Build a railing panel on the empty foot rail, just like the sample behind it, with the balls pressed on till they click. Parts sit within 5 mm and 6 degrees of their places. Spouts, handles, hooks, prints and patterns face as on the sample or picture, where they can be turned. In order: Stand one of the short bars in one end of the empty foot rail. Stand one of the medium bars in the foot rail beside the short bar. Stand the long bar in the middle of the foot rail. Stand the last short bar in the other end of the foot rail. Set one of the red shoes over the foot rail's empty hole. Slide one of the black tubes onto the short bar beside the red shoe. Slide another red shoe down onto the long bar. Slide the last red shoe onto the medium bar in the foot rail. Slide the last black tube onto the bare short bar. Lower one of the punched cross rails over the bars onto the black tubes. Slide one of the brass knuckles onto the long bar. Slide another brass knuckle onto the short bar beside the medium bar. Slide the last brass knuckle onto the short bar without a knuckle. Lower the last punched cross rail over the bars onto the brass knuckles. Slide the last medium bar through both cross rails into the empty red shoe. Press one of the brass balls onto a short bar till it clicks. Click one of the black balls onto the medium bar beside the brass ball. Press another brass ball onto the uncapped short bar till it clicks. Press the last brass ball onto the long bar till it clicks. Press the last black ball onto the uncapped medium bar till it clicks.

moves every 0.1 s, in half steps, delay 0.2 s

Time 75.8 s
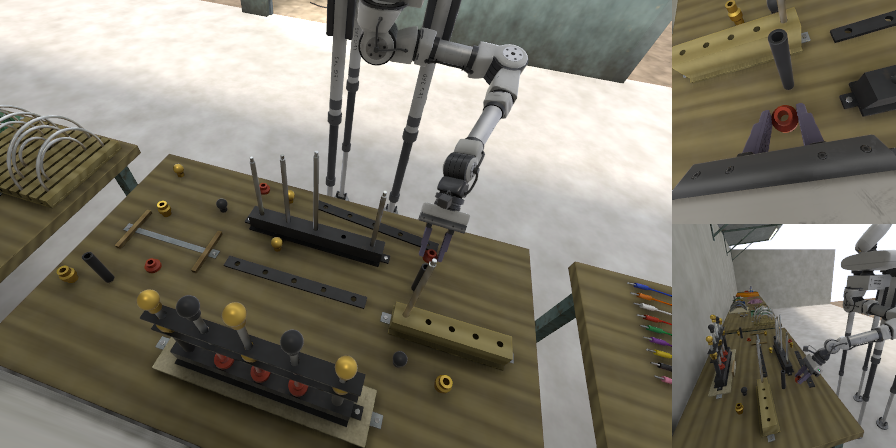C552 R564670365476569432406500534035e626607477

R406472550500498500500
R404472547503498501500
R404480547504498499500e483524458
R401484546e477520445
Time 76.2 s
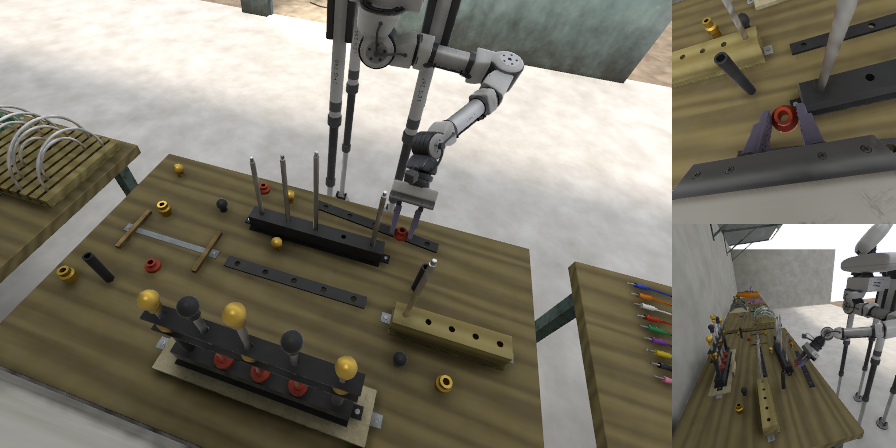C552 R547665374477569432405500532035e625613476

R404490544500498500500e474524440
R417500535e473530443
R433502522498498501500e471528447
R458506509
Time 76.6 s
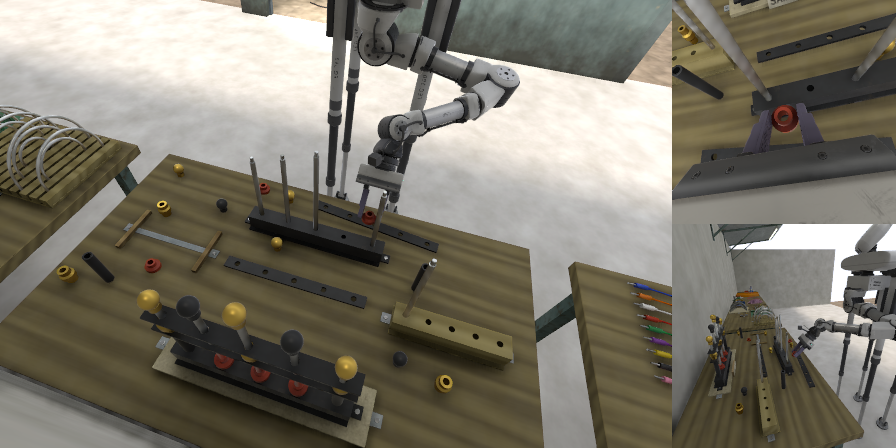C552 R528663383478570432405500531035e620618465

R479508502
hold
R500502500
hold
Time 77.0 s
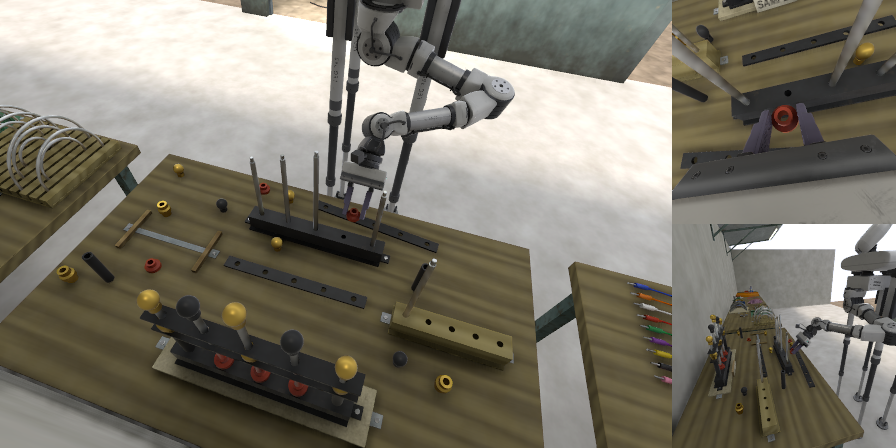C552 R522664384478570432405499530035e617621460

hold
hold
R496500491
R491502480
R481506462
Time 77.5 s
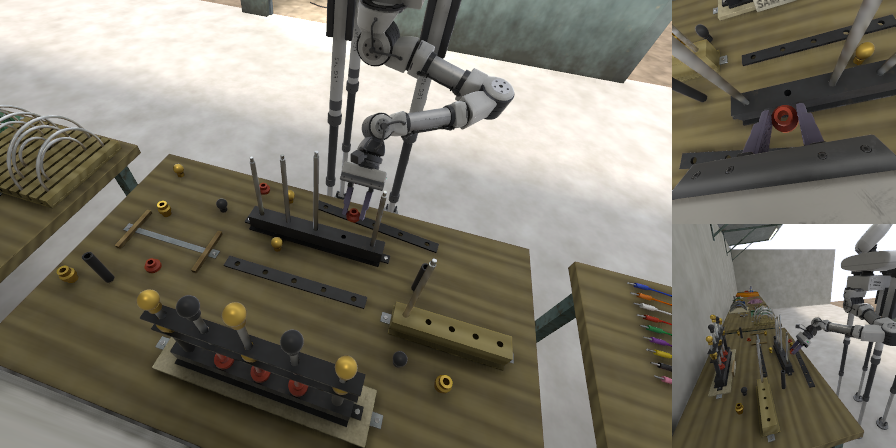C552 R522665383478570432405499530035e617621459

R474510452
R477516455
R483522468
R491522484
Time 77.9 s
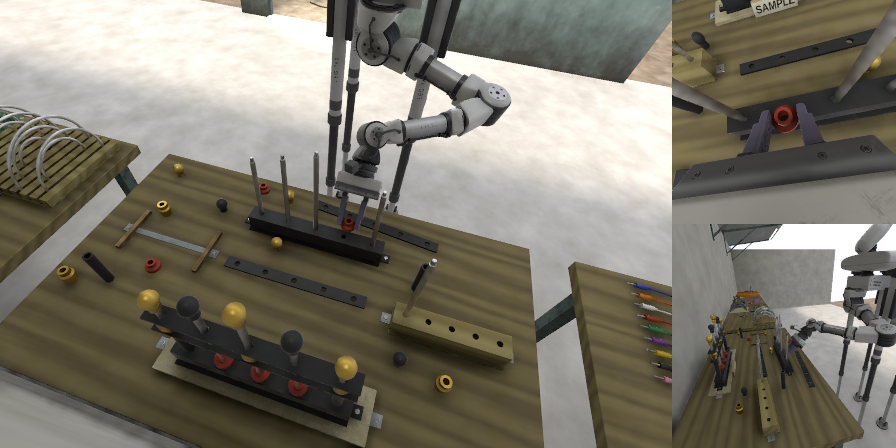C552 R517667375478570432405499530035e612623452

R497518495
R500510500
hold
hold
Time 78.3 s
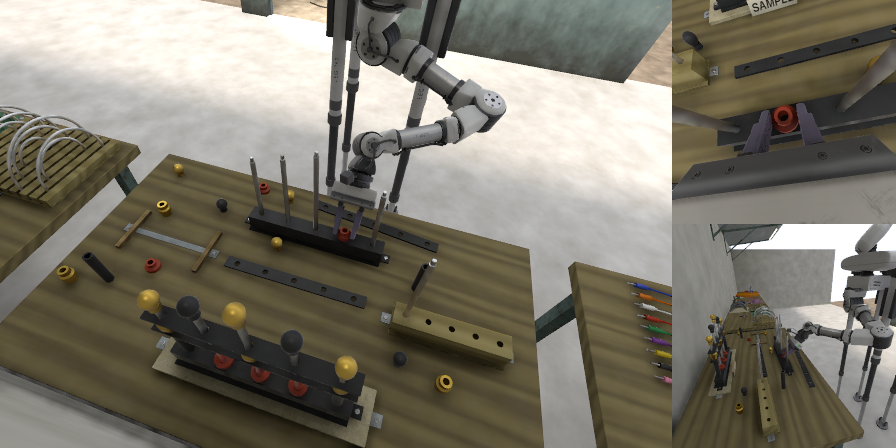C552 R516670373478570432405499530035e611626451

hold
R500502500e501492497
Re501494497
R500502500
hold
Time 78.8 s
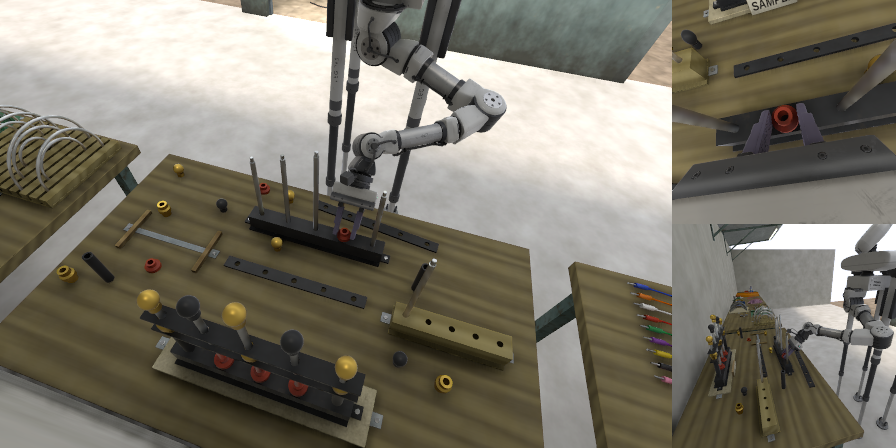C552 R516671373478570432405499530035e611625450

hold
hold
R500500500500500500520
hold
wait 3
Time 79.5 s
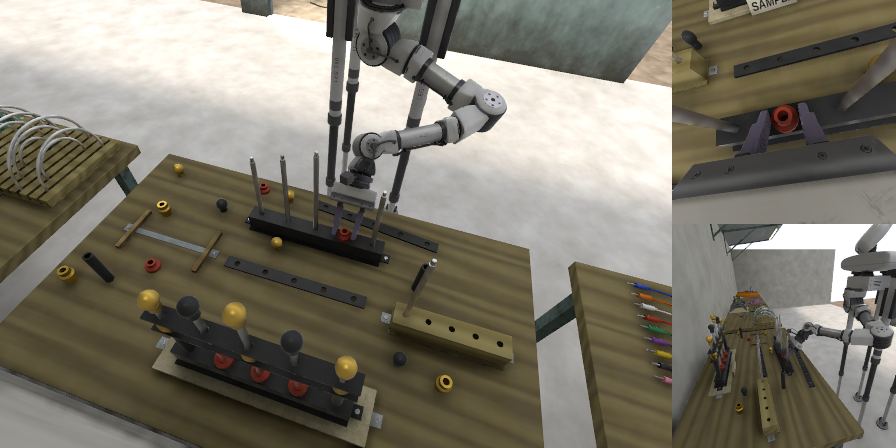C552 R516671373478570432405499530054e611625450

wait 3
R504492509
R507482522500500500487
R512470535
R518462541
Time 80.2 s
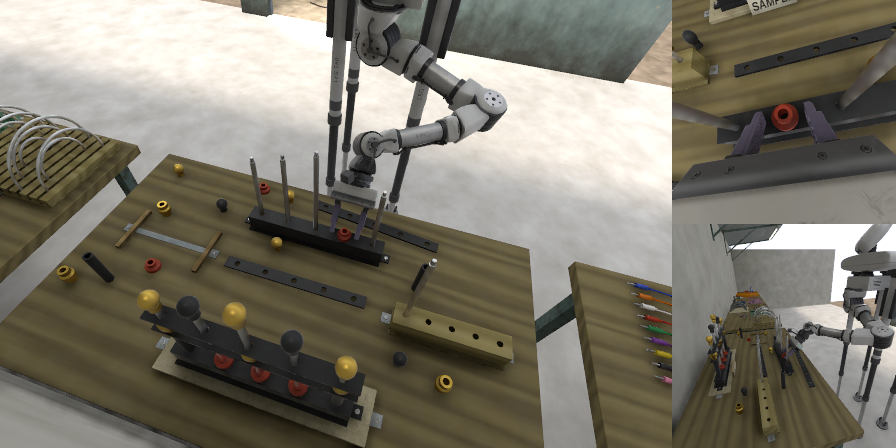C552 R517668376478570432405499530055e612624452

R534468532
R553478517
R577484496500502500500e539466571
R594486482e539456578
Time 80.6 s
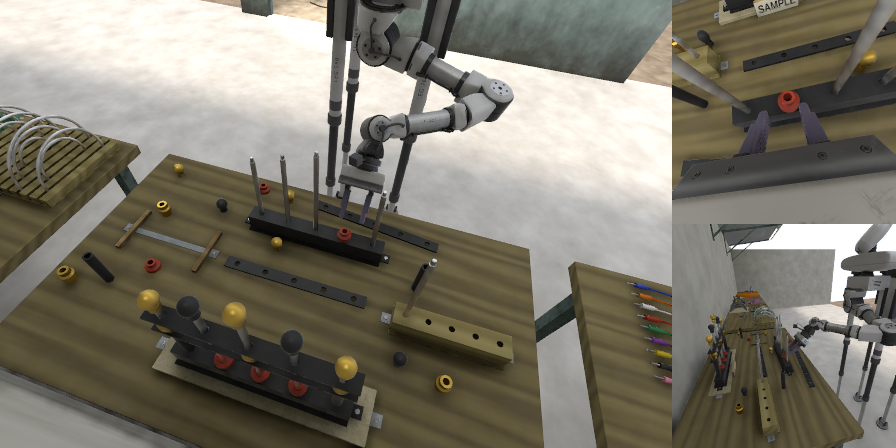C552 R526662381478570432405500530042e618620460

R601486467e534450571
R599488457e521456551
R590490441500498500500e509464523
R580494426e503470501
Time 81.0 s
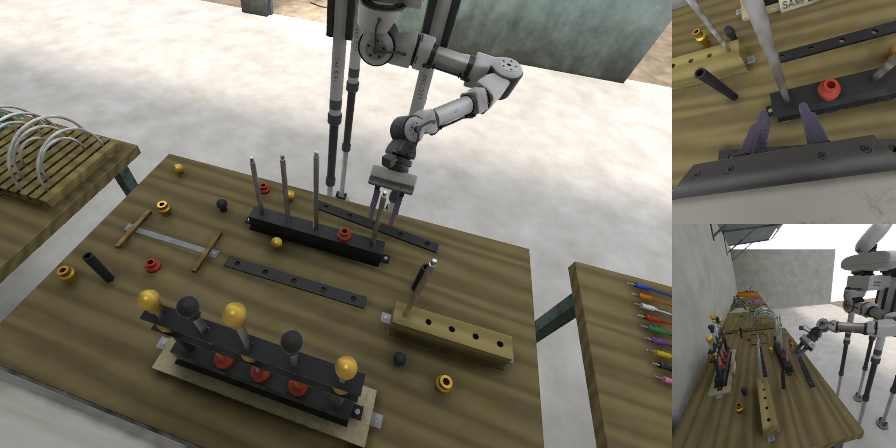C552 R544660375477570432405500531042e625611474

R569496416500498500500
R558496412500498500500e490476464
R543496422
R533500439
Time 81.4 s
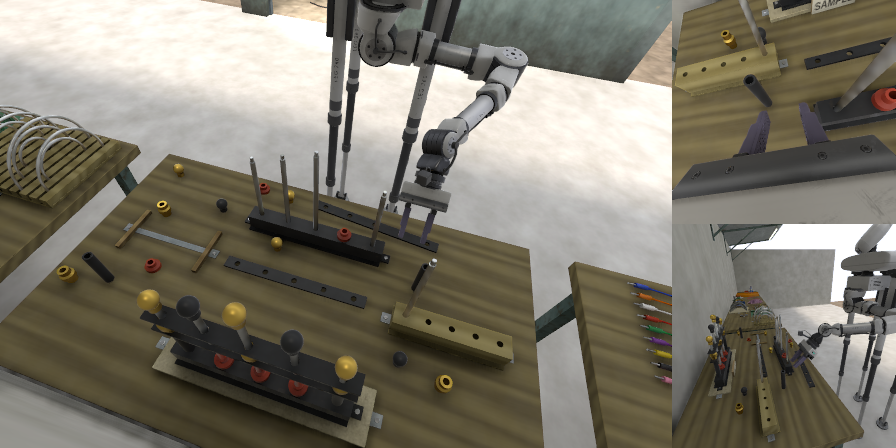C552 R559658358478569432405499530042e624605471

R518506463502500499500
R508506483
R501506494
hold
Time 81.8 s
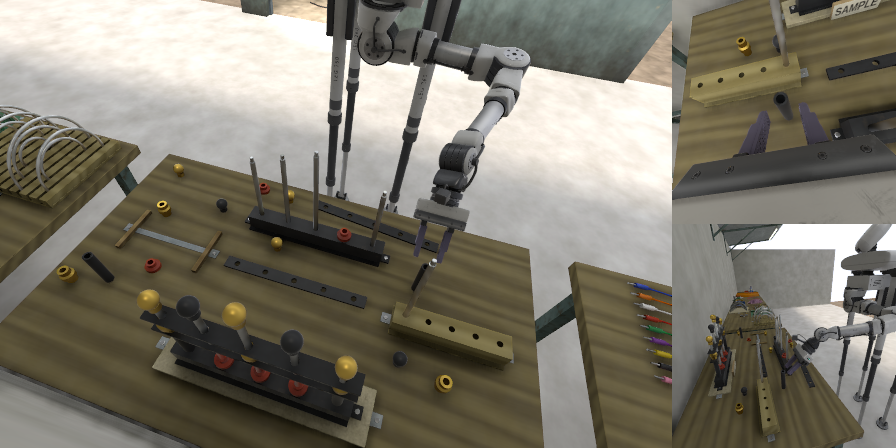C552 R563659349478570432405499530042e622603466

R500500500
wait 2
R498508497
R496516491
R494532480
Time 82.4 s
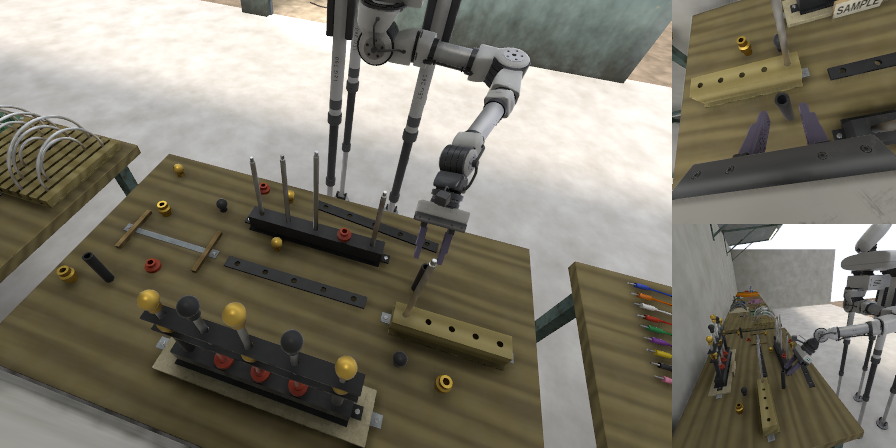C552 R563659349478570432405500530042e622604465

R491544472
R490552471
R491552477
R495540486
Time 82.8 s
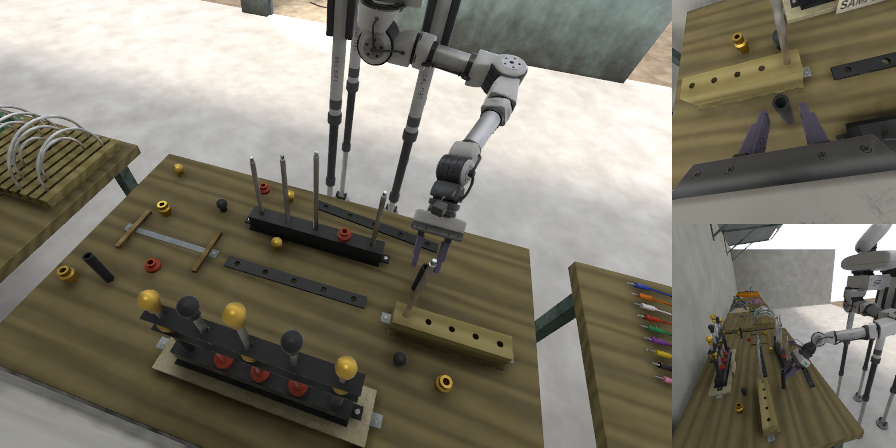C552 R561668344478570432405499530042e619610460

R499526496
R500512500
hold
hold
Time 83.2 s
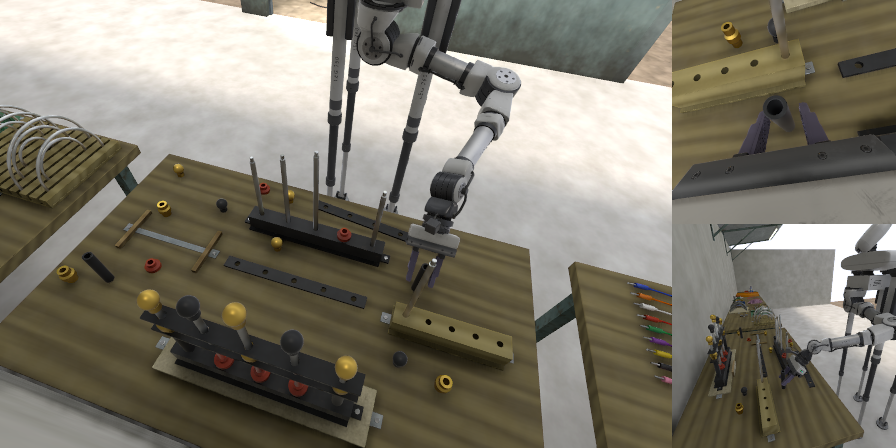C552 R561674342478570432405499530042e618614458

R500500500500502500460
R500500500500502500460
R500500500500500500460
R500500500500498500464
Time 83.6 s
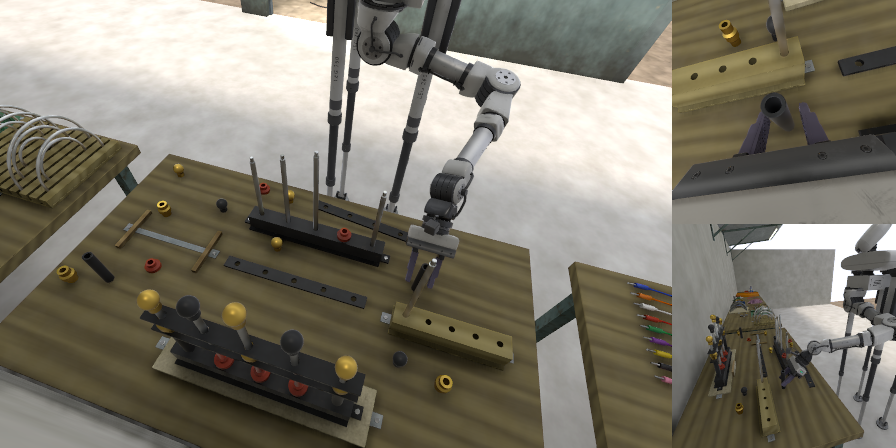C552 R561674342478570432405500531028e618614458

hold
hold
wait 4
R500486500e502486499
R498470501e504476502
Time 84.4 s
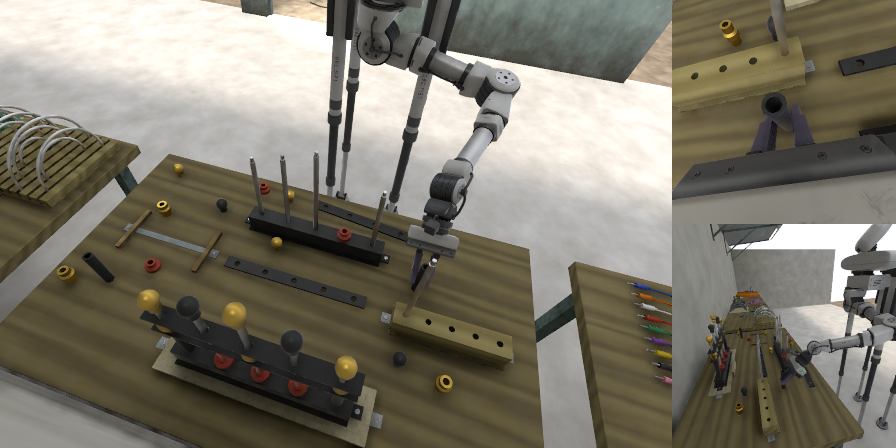C552 R561674342478570432405500530021e618614458

R492444513e507462507
R486422529e511450516
R478410546
R472406555
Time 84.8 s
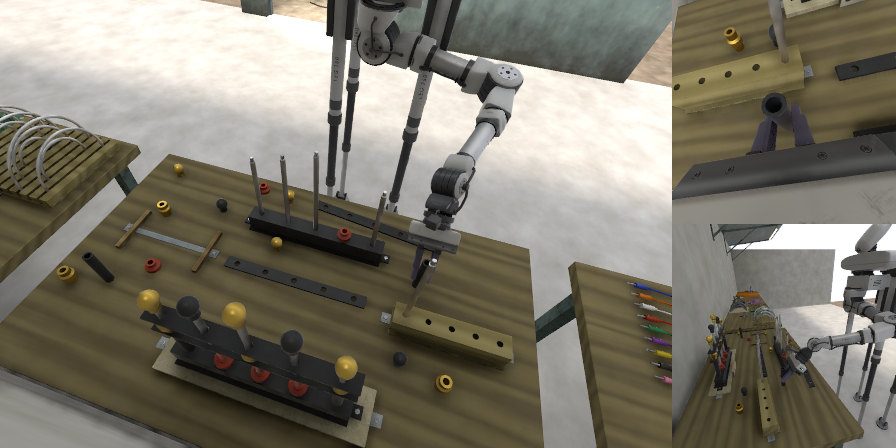C552 R559664345479570432405500530021e619607460

R469408558
R469408558
R470406559
R472404558e505438535
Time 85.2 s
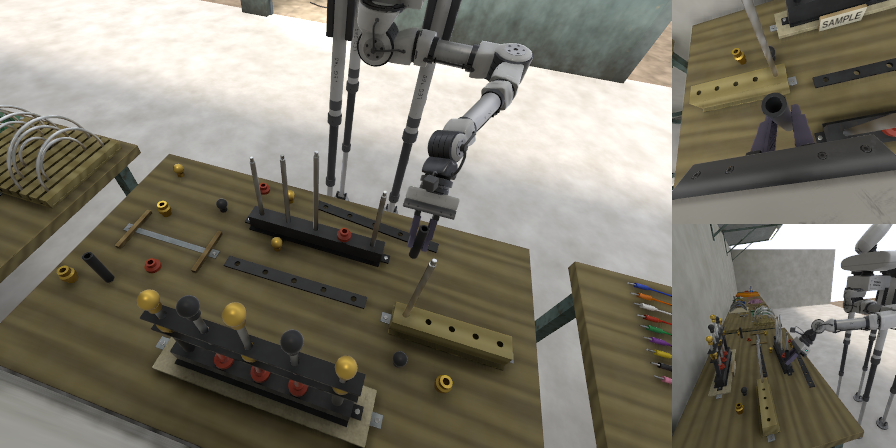C552 R554647355479570432405500530021e622596467

R472404558e498434533
R472404555e497436534
R472404555
R474406554
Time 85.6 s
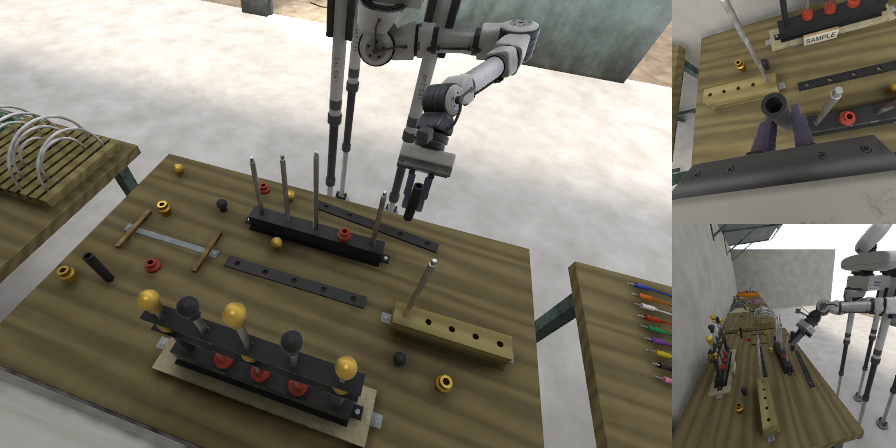C552 R547625369479570432405500530021e622583474

R477420547
R479440536
R485466520
R490488507
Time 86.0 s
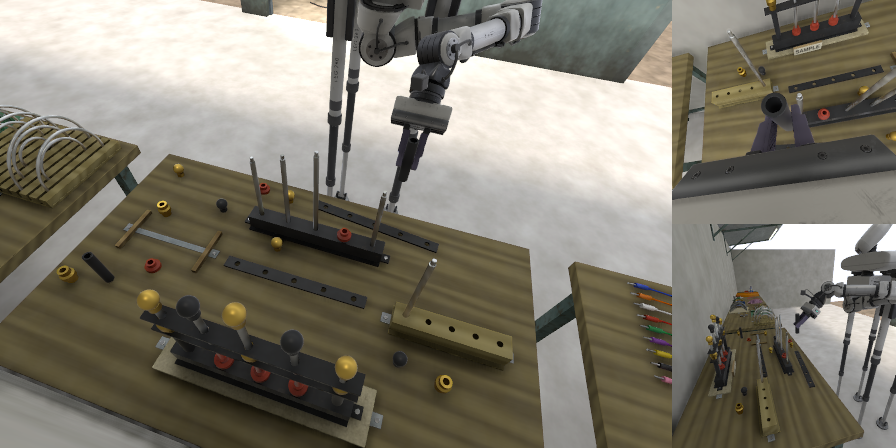C552 R543610378478570432405500530021e621574480

hold
hold
hold
hold
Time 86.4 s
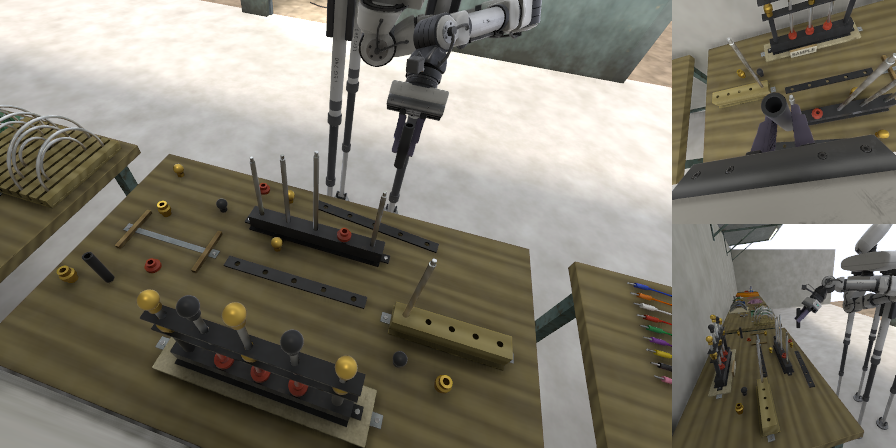C552 R541607380478570432405500530021e621573480

hold
R494502492
R490502482
R482506466
R476508454
R470510450
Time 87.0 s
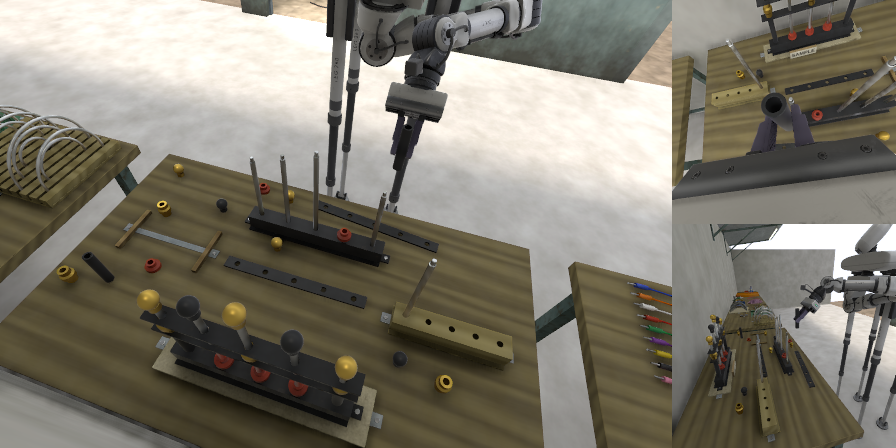C552 R539608376478570432405499530021e620573475

R474510455
R484514470
R494516487
R498516497498500501500
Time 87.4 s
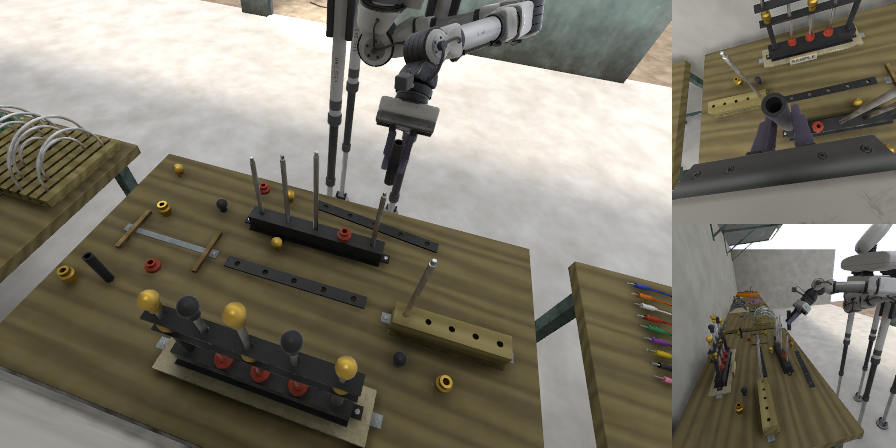C552 R534611367478570432405500530021e616573465

R498514501
R498516501
R501516502
R501516502
